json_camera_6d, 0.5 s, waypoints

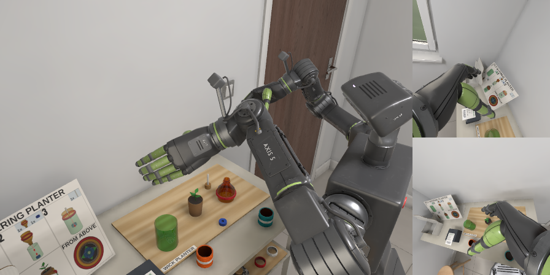R 143 -77 1124, -51 82 -26, -65 -16 75, 96, tips 15 -12 123, 21 106 124, 4 106 125, -13 107 122, -28 104 102. L -97 37 770, -58 24 78, 68 -38 62, 96, tips 15 12 123, 21 -106 124, 4 -106 125, -13 -107 122, -28 -104 102. Base. Camera 982, 1 -85 -52
{"right": {"position": [0.143, -0.077, 1.124], "rotation": [-0.568, -0.549, -0.613, -0.646, -0.164, 0.746], "gripper": 0.096, "thumb": [0.015, -0.012, 0.123], "index": [0.021, 0.106, 0.124], "middle": [0.004, 0.106, 0.125], "ring": [-0.013, 0.107, 0.122], "little": [-0.028, 0.104, 0.102]}, "left": {"position": [-0.097, 0.037, 0.770], "rotation": [-0.449, -0.892, -0.059, 0.682, -0.384, 0.623], "gripper": 0.096, "thumb": [0.015, 0.012, 0.123], "index": [0.021, -0.106, 0.124], "middle": [0.004, -0.106, 0.125], "ring": [-0.013, -0.107, 0.122], "little": [-0.028, -0.104, 0.102]}, "base": [0.000, 0.000, 0.000]}

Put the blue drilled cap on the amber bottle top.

{"right": {"position": [0.145, -0.078, 1.123], "rotation": [-0.567, -0.550, -0.613, -0.646, -0.165, 0.745], "gripper": 0.096, "thumb": [0.015, -0.012, 0.123], "index": [0.021, 0.106, 0.124], "middle": [0.004, 0.106, 0.125], "ring": [-0.013, 0.107, 0.122], "little": [-0.028, 0.104, 0.102]}, "left": {"position": [-0.095, 0.037, 0.770], "rotation": [-0.448, -0.892, -0.060, 0.682, -0.384, 0.622], "gripper": 0.096, "thumb": [0.015, 0.012, 0.123], "index": [0.021, -0.106, 0.124], "middle": [0.004, -0.106, 0.125], "ring": [-0.013, -0.107, 0.122], "little": [-0.028, -0.104, 0.102]}, "base": [0.008, 0.051, 0.120]}
